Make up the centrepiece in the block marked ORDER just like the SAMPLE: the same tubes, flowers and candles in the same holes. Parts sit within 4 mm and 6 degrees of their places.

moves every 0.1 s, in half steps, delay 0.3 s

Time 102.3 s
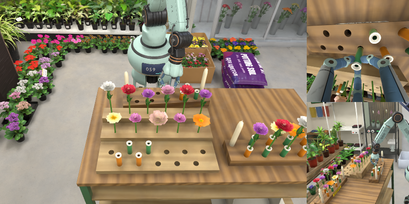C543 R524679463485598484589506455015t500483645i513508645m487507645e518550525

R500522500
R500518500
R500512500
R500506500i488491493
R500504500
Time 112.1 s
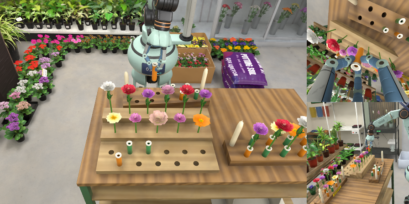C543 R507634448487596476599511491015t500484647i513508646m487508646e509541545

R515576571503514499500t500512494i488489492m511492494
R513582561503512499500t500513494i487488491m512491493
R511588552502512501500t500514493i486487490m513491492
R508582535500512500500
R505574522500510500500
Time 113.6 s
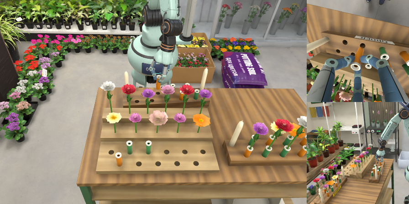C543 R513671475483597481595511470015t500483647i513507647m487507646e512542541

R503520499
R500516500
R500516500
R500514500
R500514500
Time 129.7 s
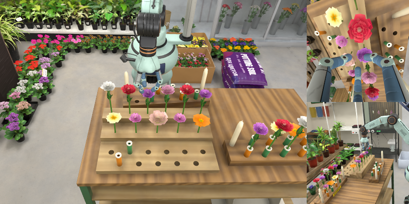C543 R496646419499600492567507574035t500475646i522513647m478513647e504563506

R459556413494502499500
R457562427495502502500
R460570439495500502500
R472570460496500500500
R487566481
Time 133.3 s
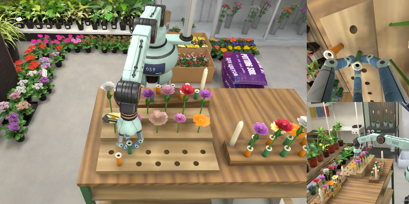C543 R482688387498599488568510573015t500484646i514508646m487507646e495610480

R500452500
R500430500
R500412504497500501500
R501402512
R503398521
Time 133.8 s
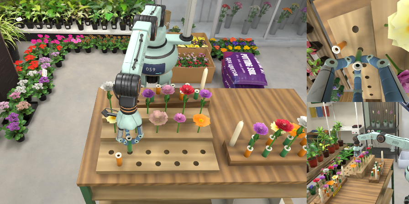C543 R482675387498599488568510573014t500484645i514508646m487507646e496606481

R504400533503500499500m516494491
R507404543
R509410553504500500500
R509416562
R509422570
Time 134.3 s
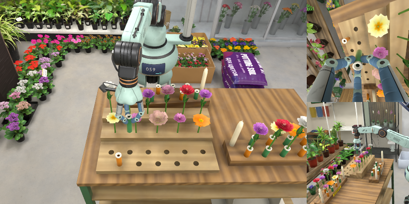C543 R483648394498599487568511572014t500485645i514508646m487507646e497587489

R510430578
R512442587
R512456592503500499500
R513472599
R514490602
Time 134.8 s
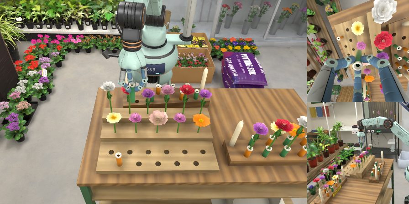C543 R485629414498599488568510573014t500485645i514508646m487507646e500562508

R514508602m517494491
R513524599
R512538596
R512548592
R512558587
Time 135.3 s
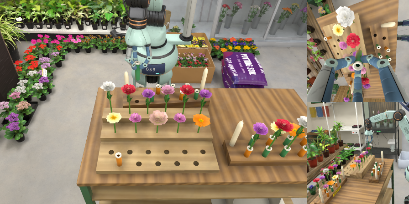C543 R489627441498599488568510573014t500485645i514508646m488507646e504545533

R511566580503500499500
R511574571
R510580564
R510586555502500501500
R507592543
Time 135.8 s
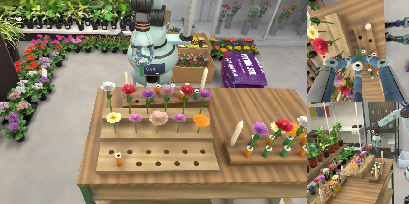C543 R493644464499599489568509573014t500485645i514508646m488507646e506540547

R504586524
R500574509
R499550502
R500532500
R500516500
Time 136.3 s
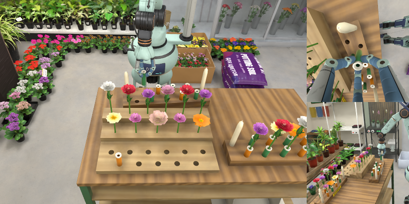C543 R494666473498599490568509573014t500485645i514508646m488507646e505542541

R500506500
Rt500509496i483492491m517495491
hold
hold
R501512498504500500500
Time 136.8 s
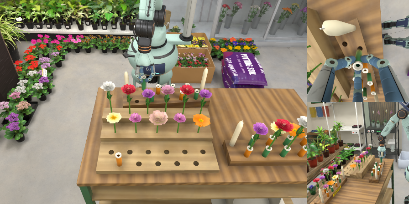C543 R494671474498599490568509573014t500485645i514508646m488508646e504543538

R501524498506500501500
R502526496505500503500
R501522498
R500516500
R499514502
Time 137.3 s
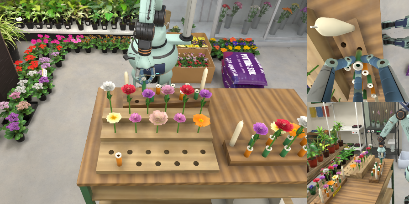C543 R494675473498600493568507573015t500485645i514508646m488508646e504545533

R499514502
R498514499i482492490
R499516497
R500520500
R502522501
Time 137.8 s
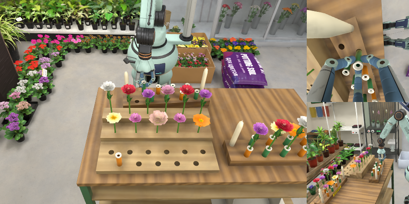C543 R494679473497600493568507573015t500485645i514508646m488508646e504547530

R500522500
R500518500
R500512500
R500508500
hold
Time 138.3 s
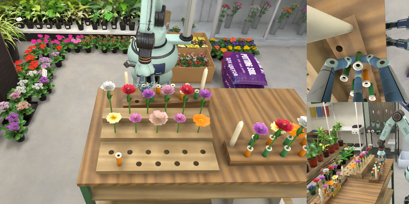C543 R494685473497600493568507573014t500485645i514508646m488508646e503549525

hold
R500500500
hold
Rt500508496i481493489
Rt500506498i486495493m513495494
Rt500502499i495498498m505498498
Rt500499500i501500500m499501500
Rt500497500i503501500m498502500
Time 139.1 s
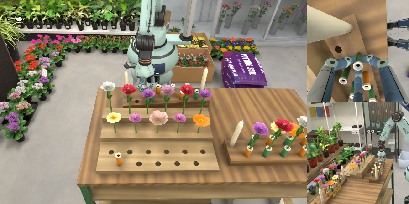C543 R494686473497600493568507573015t500485645i514509646m488508646e503549524

Rt500496500i503502500m497502500
hold
Rt500499500i502501500m497502500
Rt500499500
Rt500499500m498501500
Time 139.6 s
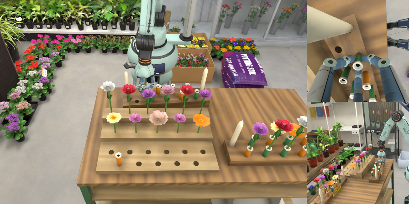C543 R494686473497600493568507573023t500480646i517510646m484510646e503549524

Rt500498500m498500500
Ri501500500
Rt500499501
hold
R500496500t500496500i503502500m497502500
R500478500t500496500i503502500
R500454500
R500426500
R499404502
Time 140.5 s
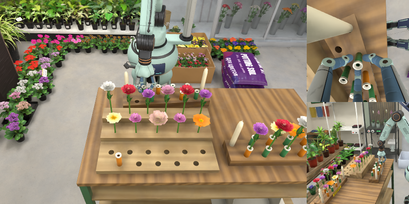C543 R494684473497600493568507573031t500476646i520512646m480512646e503548526

R499400502m499500500
R499402497
R498416486500502500500
R494430471497504501500
R487440443494506499500
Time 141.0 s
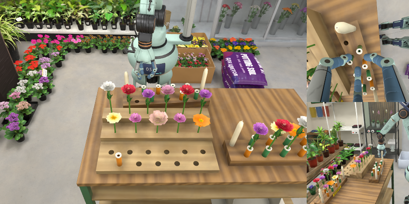C543 R494659473497600493568507573034t500474646i522512646m478513646e506541544

R483450419494506499500
R480460405494506499500
R480466400493508501500
R479474399491508500500
R479480399491508500500
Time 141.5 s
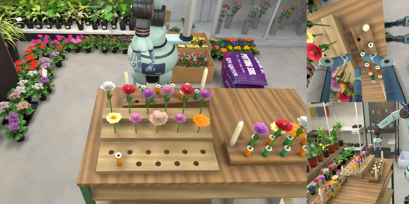C543 R490644456497599488572510569035t500474646i522512646m478513646e505542541

R477486394491508500500
R478494395491506500500
R478504397489506499500
R478512397489508499500
R478520397491508500500
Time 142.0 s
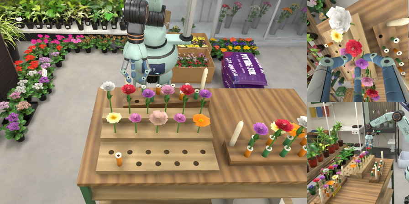C543 R484639428496598482576515563035t500474646i522512646m478513646e501551522

R479528399491508500500
R479540402489508499500
R480548405489506499500
R482558412489506499500
R482568416489506499500
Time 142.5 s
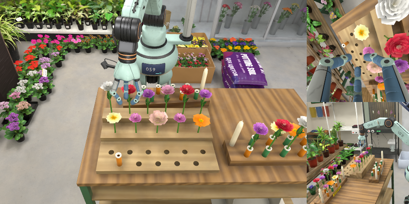C543 R478645400495597475581518556035t500474646i522512646m478513646e497570500

R483576424489508499500
R487580432492508498500
R491578449492506498500
R494572466491504500500
R497550483493504501500
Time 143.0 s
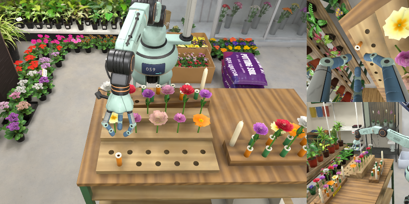C543 R473663379494595469585521549035t500474646i522512646m478512646e493599484

R499534493
R499518497
R501508498498500499500
R500500500
hold
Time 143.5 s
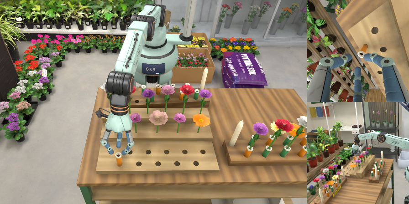C543 R472676374493593465586523546035t500474646i522512646m478513646e492608481

hold
hold
R500510500
R500520500
R498534499
R498540499
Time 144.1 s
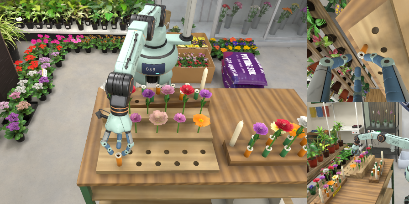C543 R472676374494593464586523546035t500474646i522512646m478512646e492608481

R500538500
R500528500t500505500i496498500m504498500
R500518500
R500510500
Rt500503499i496498499m504498499
